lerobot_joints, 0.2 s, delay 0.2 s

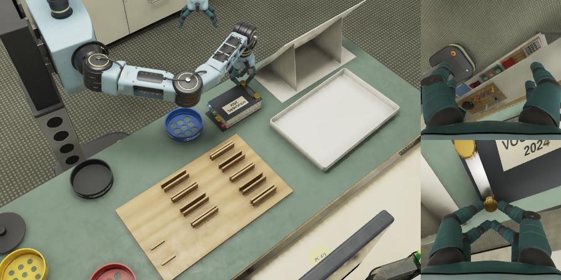R joints 79 42 -75 71 80 -94 -140, 574 -286 79, 0 0 -100, -97 22 0, 18, tips 19 -17 131, 19 17 131, -19 6 126, -19 -5 126. L joints 80 9 -71 59 -108 100 18, 570 49 106, 0 1 -100, 88 -48 -1, 112, tips 19 72 127, 19 -72 127, -19 -72 127, -19 73 127. Torso joints 631. Base. Camera -92 -1235 1297, 28 51 -81, 87 -49 0
{"right_j1.pos": 79.1, "right_j2.pos": 42.3, "right_j3.pos": -75.4, "right_j4.pos": 71.3, "right_j5.pos": 79.8, "right_j6.pos": -94.0, "right_j7.pos": -139.5, "right_grip.pos": 16, "right_thumb_x.pos": 19.0, "right_thumb_y.pos": -17.4, "right_thumb_z.pos": 130.6, "right_index_x.pos": 18.6, "right_index_y.pos": 17.1, "right_index_z.pos": 130.7, "right_middle_x.pos": -18.6, "right_middle_y.pos": 5.6, "right_middle_z.pos": 126.4, "right_ring_x.pos": -18.6, "right_ring_y.pos": -5.2, "right_ring_z.pos": 126.5, "left_j1.pos": 80.4, "left_j2.pos": 8.7, "left_j3.pos": -70.6, "left_j4.pos": 59.2, "left_j5.pos": -108.0, "left_j6.pos": 100.4, "left_j7.pos": 18.3, "left_grip.pos": 100, "left_thumb_x.pos": 18.9, "left_thumb_y.pos": 72.1, "left_thumb_z.pos": 127.0, "left_index_x.pos": 18.6, "left_index_y.pos": -72.4, "left_index_z.pos": 127.4, "left_middle_x.pos": -18.6, "left_middle_y.pos": -72.3, "left_middle_z.pos": 127.3, "left_ring_x.pos": -18.6, "left_ring_y.pos": 72.5, "left_ring_z.pos": 127.0, "t1.pos": 631.4, "forward.pos": 0.0, "left.pos": 0.0, "turn_left.pos": 0.0}

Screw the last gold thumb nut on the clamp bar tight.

{"right_j1.pos": 79.5, "right_j2.pos": 40.1, "right_j3.pos": -74.9, "right_j4.pos": 64.7, "right_j5.pos": 79.3, "right_j6.pos": -94.0, "right_j7.pos": -84.2, "right_grip.pos": 3, "right_thumb_x.pos": 19.0, "right_thumb_y.pos": -1.5, "right_thumb_z.pos": 123.9, "right_index_x.pos": 18.6, "right_index_y.pos": -5.8, "right_index_z.pos": 119.2, "right_middle_x.pos": -18.6, "right_middle_y.pos": -4.1, "right_middle_z.pos": 120.7, "right_ring_x.pos": -18.6, "right_ring_y.pos": 4.4, "right_ring_z.pos": 120.8, "left_j1.pos": 80.4, "left_j2.pos": 8.8, "left_j3.pos": -70.5, "left_j4.pos": 59.4, "left_j5.pos": -108.0, "left_j6.pos": 100.5, "left_j7.pos": 18.5, "left_grip.pos": 100, "left_thumb_x.pos": 18.9, "left_thumb_y.pos": 73.0, "left_thumb_z.pos": 126.7, "left_index_x.pos": 18.6, "left_index_y.pos": -72.7, "left_index_z.pos": 126.9, "left_middle_x.pos": -18.6, "left_middle_y.pos": -72.5, "left_middle_z.pos": 127.0, "left_ring_x.pos": -18.6, "left_ring_y.pos": 72.5, "left_ring_z.pos": 126.7, "t1.pos": 631.6, "forward.pos": 0.0, "left.pos": 0.0, "turn_left.pos": 0.0}
